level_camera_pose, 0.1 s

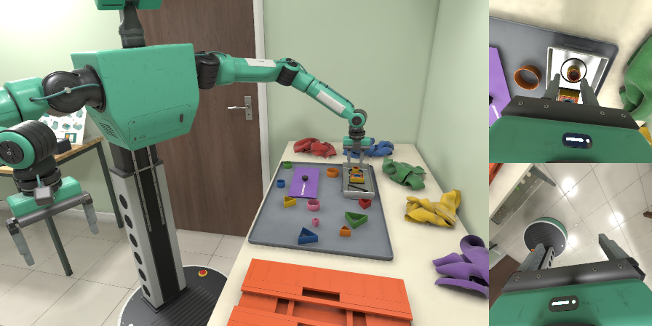R -390 359 499, 0 100 0, -69 0 -73, 110. L 464 581 1278, 0 100 -1, 96 -1 -27, 41. Base. Camera 640, -3 39 92, 100 7 0
R403590375500600500431500427110 L616645569500600499596499473041 B500500500

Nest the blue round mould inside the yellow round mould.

R402590375500600500431500427110 L606643567500600499596499473045
